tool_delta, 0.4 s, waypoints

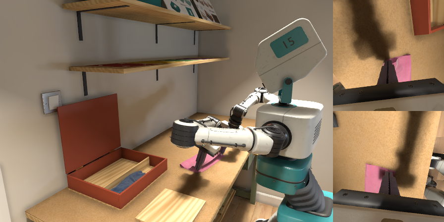R 317 566 1282, -29 95 12, 75 31 -59, 2. L 154 565 1086, -19 95 25, -74 -31 59, 2. Base. Camera 596, 0 25 97, 100 1 0

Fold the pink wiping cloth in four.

R500503502500500500501 L497494501500500500502 B500500500
